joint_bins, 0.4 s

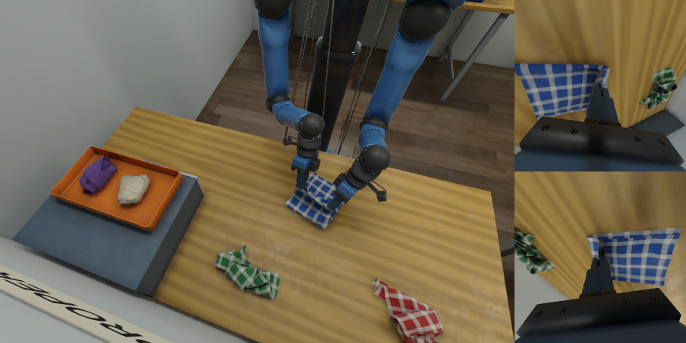R joints -38 7 118 -11 -104 -39, 452 22 104, 38 7 -92, -88 32 -34, 2. L joints -3 5 121 15 -105 -103, 496 142 104, 31 -26 -91, 86 -33 39, 2. Torso joints 650. Base. Camera 909 60 885, -49 -22 -84, -35 94 -4

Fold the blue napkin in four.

96 102 136 106 151 154 8 142 86 150 138 162 109 8 128 128 128 128
